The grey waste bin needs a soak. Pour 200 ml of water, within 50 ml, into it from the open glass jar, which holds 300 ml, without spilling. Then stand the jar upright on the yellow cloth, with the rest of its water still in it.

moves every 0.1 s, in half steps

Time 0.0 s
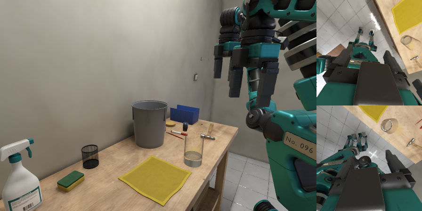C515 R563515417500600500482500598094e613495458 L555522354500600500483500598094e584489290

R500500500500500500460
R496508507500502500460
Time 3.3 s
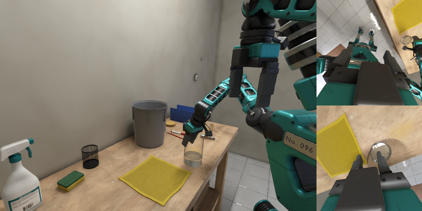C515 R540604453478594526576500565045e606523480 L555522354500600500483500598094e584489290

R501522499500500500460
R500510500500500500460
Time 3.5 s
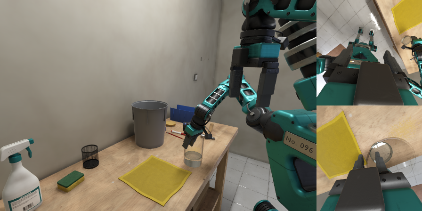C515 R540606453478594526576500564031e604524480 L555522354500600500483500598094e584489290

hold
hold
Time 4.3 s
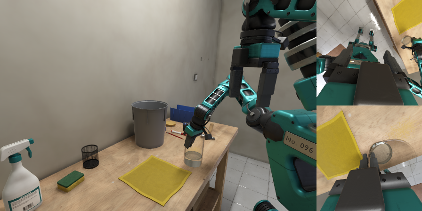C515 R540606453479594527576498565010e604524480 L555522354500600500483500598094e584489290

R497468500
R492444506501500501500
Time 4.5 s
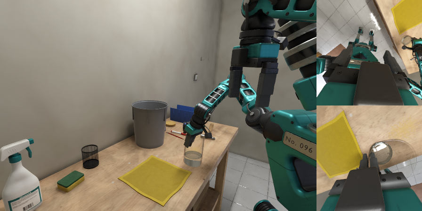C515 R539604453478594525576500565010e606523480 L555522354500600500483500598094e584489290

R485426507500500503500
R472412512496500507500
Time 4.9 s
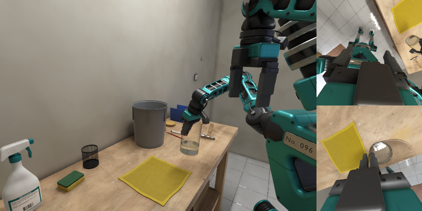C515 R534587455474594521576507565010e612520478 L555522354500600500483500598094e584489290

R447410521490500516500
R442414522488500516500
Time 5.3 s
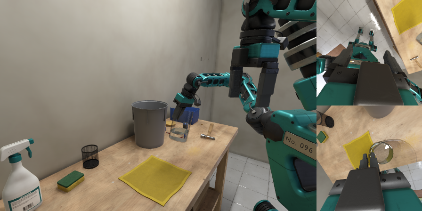C515 R521568460462592511574523563010e611523479 L555522354500600500483500598094e584489290

R434420525485500521500
R433422527482500522500
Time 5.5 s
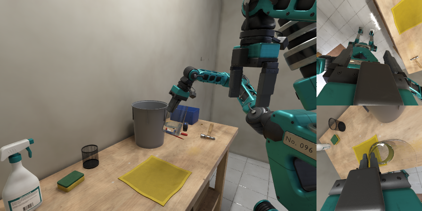C515 R513560463454589505571533562010e608526481 L555522354500600500483500598094e584489290

R430424527481500523500
R427426530482500524500
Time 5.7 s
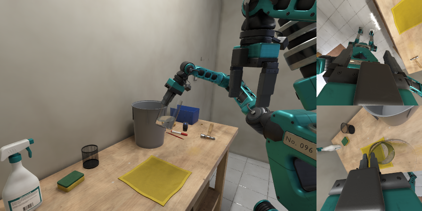C515 R506552466447585498568544559010e603529482 L555522354500600500483500598094e584489290

R427426532481500526500
R427430538478500526500
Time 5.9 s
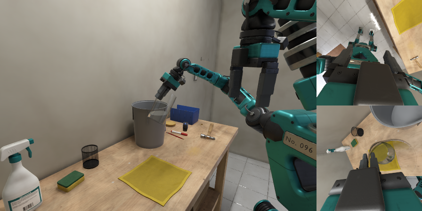C515 R497544470440579492563554555010e598531482 L555522354500600500483500598094e584489290

R426434542479500524500
R424442549481502526500
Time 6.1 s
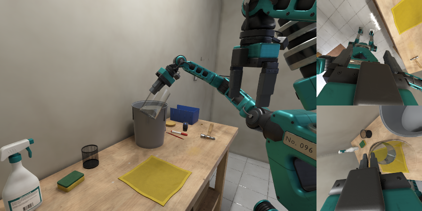C515 R491539474434574487559562552010e593530481 L555522354500600500483500598094e584489290

R426450556481502526500
R435464562483502523500
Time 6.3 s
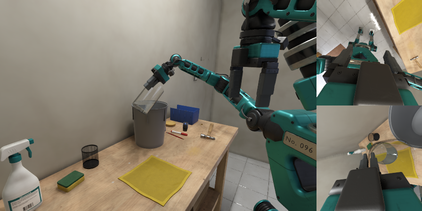C515 R481533481427565480552573545010e588527480 L555522354500600500483500598094e584489290

R443476562486502520500
R453488557488502516500
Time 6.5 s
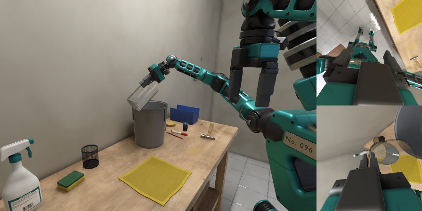C515 R475532489422558477547578541010e582526478 L555522354500600500483500598094e584489290

R464496549490502513500
R474498536493502510500
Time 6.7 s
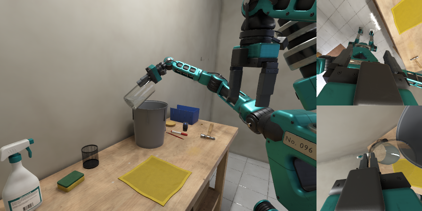C515 R471532493420555476545581538010e577526476 L555522354500600500483500598094e584489290

R483496526496500507500
R492494511
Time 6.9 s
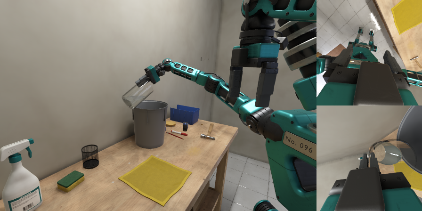C515 R468532498418552475542583536010e573526474 L555522354500600500483500598094e584489290

hold
hold
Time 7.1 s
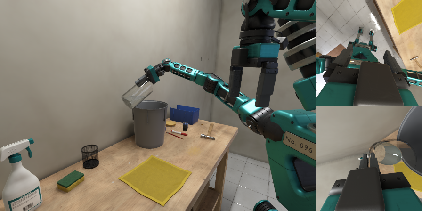C515 R468533498418552475542583536010e572526473 L555522354500600500483500598094e584489290

R503494497497500503500
hold
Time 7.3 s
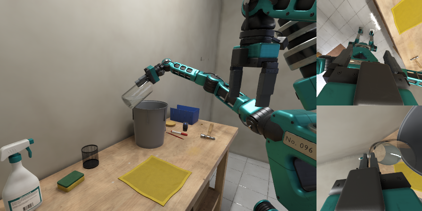C515 R468532498418552475542584536010e572526474 L555522354500600500483500598094e584489290

hold
hold
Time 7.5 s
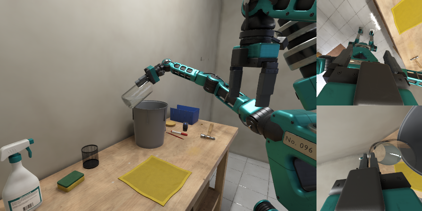C515 R468532498418551475541584536010e572526474 L555522354500600500483500598094e584489290

hold
R503494500
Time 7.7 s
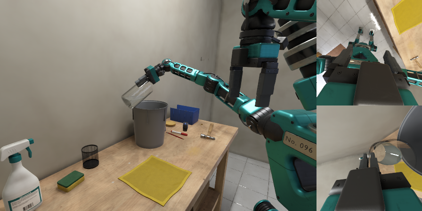C515 R468532498418551475542584536010e572526474 L555522354500600500483500598094e584489290

R503492500
hold
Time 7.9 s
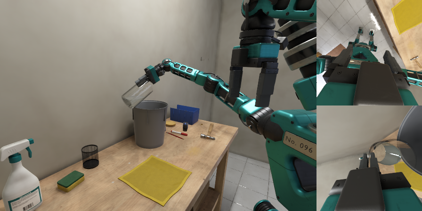C515 R468532498418551475542584536010e572526474 L555522354500600500483500598094e584489290

hold
hold
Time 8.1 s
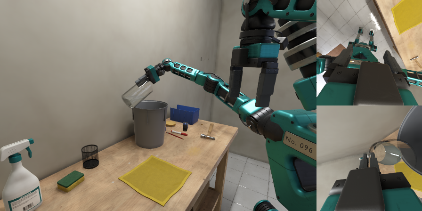C515 R468532498418551475542584536010e572526474 L555522354500600500483500598094e584489290

R504496504493500507500
R506496511490500513500
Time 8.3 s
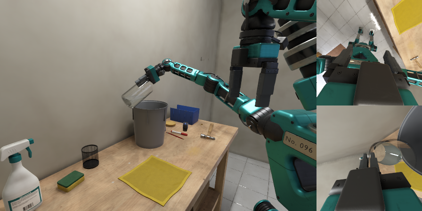C515 R468532498418551475541584535010e573527474 L555522354500600500483500598094e584489290

R506498517488500516500
R507498518486500517500
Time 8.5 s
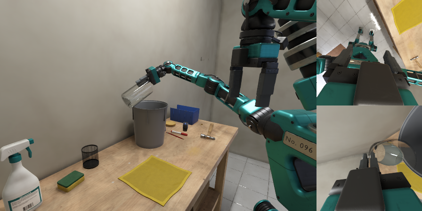C515 R469532500415546473537587532010e574529476 L555522354500600500483500598094e584489290

R507500518485500516500
R509500517485500516500
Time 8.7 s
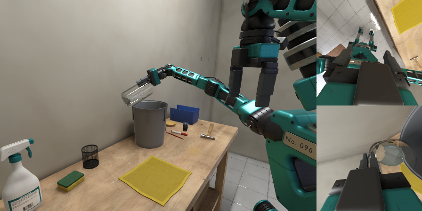C515 R469533502413539470531591527010e575532477 L555522354500600500483500598094e584489290

R509500511488500516500
R509500506489500514500
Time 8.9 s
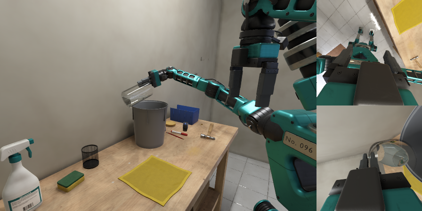C515 R470533504410531469525594522010e577535479 L555522354500600500483500598094e584489290

R509500503490500510500
R509498503492500509500
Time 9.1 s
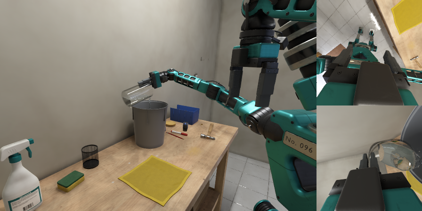C515 R471534505409527468522596519010e578537480 L555522354500600500483500598094e584489290

R506498503493500510500
R506500503493500510500
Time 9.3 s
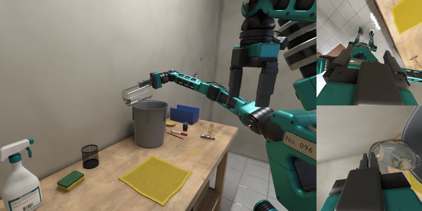C515 R471534505409524467519597517010e579539481 L555522354500600500483500598094e584489290

R506500503493500507500
R506498503493500507500
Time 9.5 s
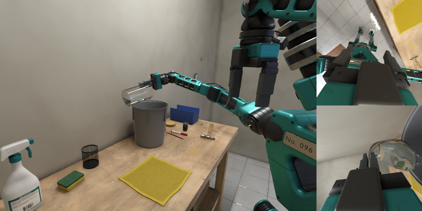C515 R472535506408521467517597515010e580541481 L555522354500600500483500598094e584489290

R506498500493500507500
R504498501494500506500
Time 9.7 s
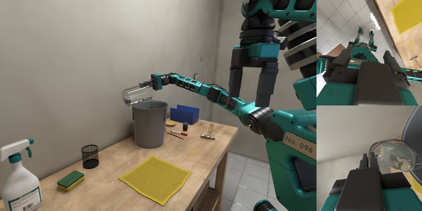C515 R472535506408518466515598513010e581542482 L555522354500600500483500598094e584489290

R506498503496500507500
R506498500496500507500
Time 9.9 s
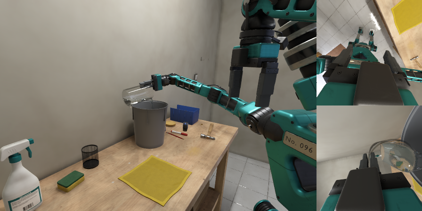C515 R472535506407517466514598512010e581543482 L555522354500600500483500598094e584489290

R506498500494500506500
R504500501494500506500
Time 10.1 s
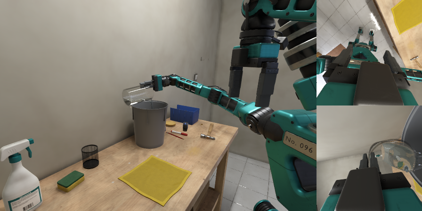C515 R473535506407514466511599510010e582544482 L555522354500600500483500598094e584489290

R504500501494500506500
R504498501494500506500
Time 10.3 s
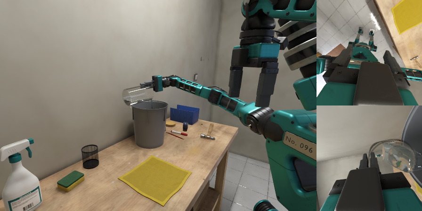C515 R473536507407512466510599509010e583545483 L555522354500600500483500598094e584489290

R504494501
R503494500496500504500
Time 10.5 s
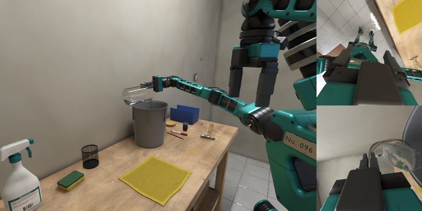C515 R474536507407511466509599508010e583546483 L555522354500600500483500598094e584489290

hold
hold
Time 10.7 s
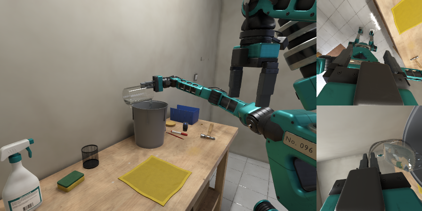C515 R474535507407510466508599507010e583546483 L555522354500600500483500598094e584489290

hold
hold
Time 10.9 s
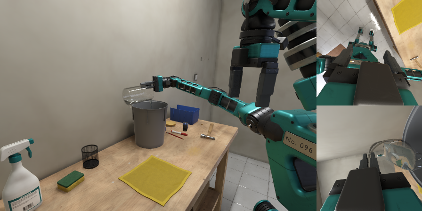C515 R474535507407510466508599507010e583546483 L555522354500600500483500598094e584489290

hold
hold
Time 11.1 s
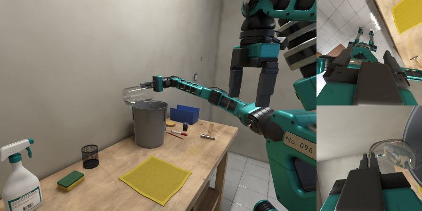C515 R474535507407510466508599507010e583546483 L555522354500600500483500598094e584489290

hold
hold
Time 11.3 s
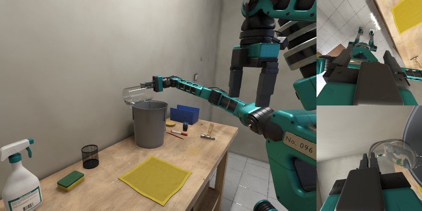C515 R474535507407510466508599507010e583546483 L555522354500600500483500598094e584489290

hold
R501496499501500501500
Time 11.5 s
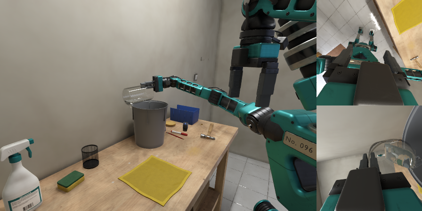C515 R474535507407510466508599507010e583546483 L555522354500600500483500598094e584489290

R497496497504500496500
R493494493508500491500
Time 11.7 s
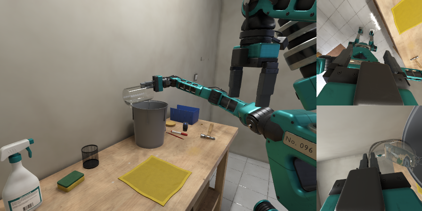C515 R473535507407512466510599509010e582545482 L555522354500600500483500598094e584489290

R487488487514500486500
R486482483518500478500
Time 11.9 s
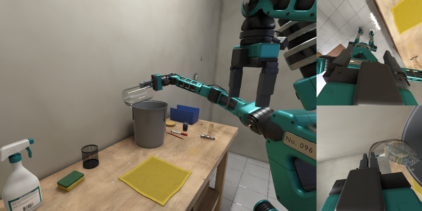C515 R472535506408520467516598514010e580541481 L555522354500600500483500598094e584489290

R484482476522500474500
R485486475522500474500
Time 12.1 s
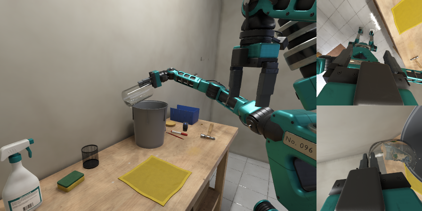C515 R471533504410529468524595520010e577535479 L555522354500600500483500598094e584489290

R490490476518500478500
R494492477515500484500
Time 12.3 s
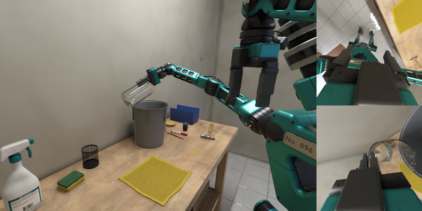C515 R469532500414543472535589530010e574529476 L555522354500600500483500598094e584489290

R498494484511500488500
R498494490507500493500
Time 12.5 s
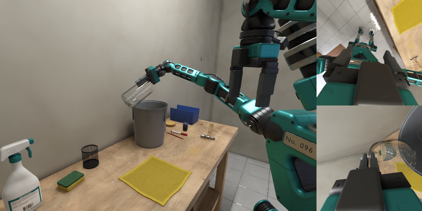C515 R468532499416548473539586533010e573527474 L555522354500600500483500598094e584489290

R500496494
hold
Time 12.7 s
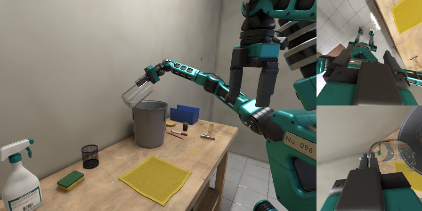C515 R468532498418551475541584536010e573526474 L555522354500600500483500598094e584489290

hold
hold
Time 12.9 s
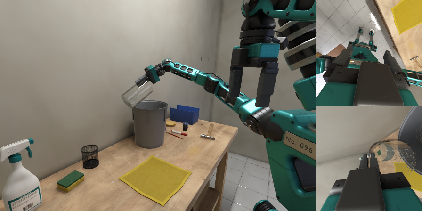C515 R468532498418551475541584535010e573526474 L555522354500600500483500598094e584489290

hold
R500496500500500500500
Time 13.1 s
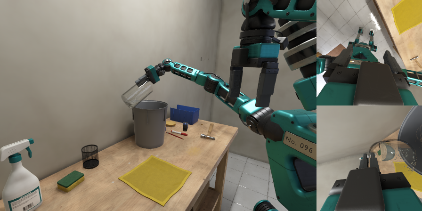C515 R468532498418551475541584535010e573526474 L555522354500600500483500598094e584489290

hold
R501496499
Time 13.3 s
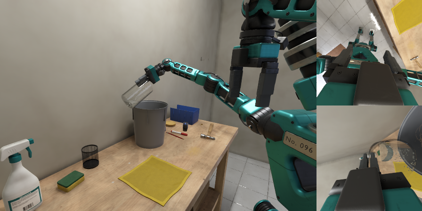C515 R468532498418551475541584536010e572526473 L555522354500600500483500598094e584489290

hold
hold
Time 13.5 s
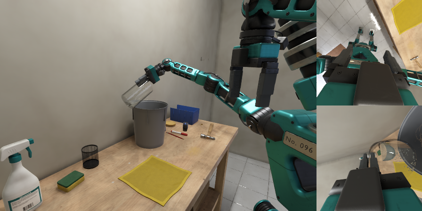C515 R468532498418551475541584536010e572526474 L555522354500600500483500598094e584489290

hold
hold
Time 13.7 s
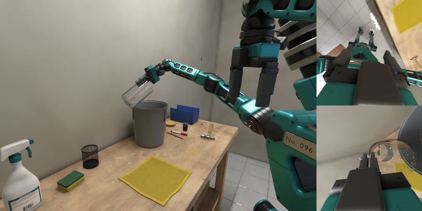C515 R468532498418551475541584536010e572526474 L555522354500600500483500598094e584489290

hold
hold
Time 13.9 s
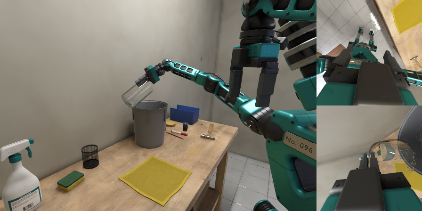C515 R468532498418551475541584536010e572526474 L555522354500600500483500598094e584489290

hold
hold
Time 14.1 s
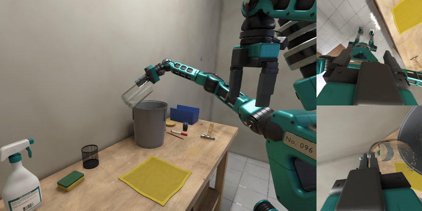C515 R468532498418551475541584536010e572526474 L555522354500600500483500598094e584489290

hold
hold
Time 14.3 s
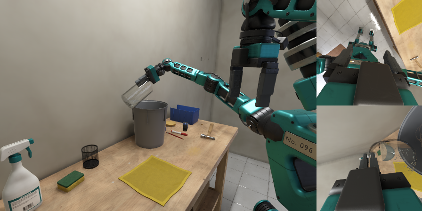C515 R468532498418551475541584536010e572526474 L555522354500600500483500598094e584489290

hold
hold
